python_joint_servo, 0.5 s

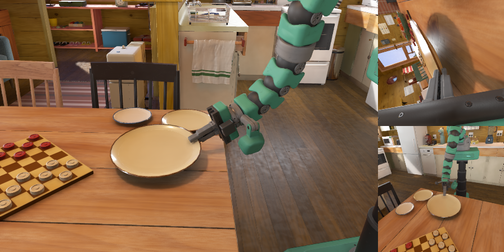R joints 40 24 -30 27 5 -24 -73, 687 -107 46, 90 10 -42, -42 -4 -91, 2. Torso joints 412. Camera 855 618 459, -19 -88 -45, -98 20 1
arm.servo_j([0.697, 0.422, -0.520, 0.468, 0.081, -0.412, -1.267])
arm.gripper.move(0.002)
torso.move(0.412)

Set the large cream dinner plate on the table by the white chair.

arm.servo_j([0.672, 0.412, -0.518, 0.479, 0.092, -0.425, -1.236])
arm.gripper.move(0.000)
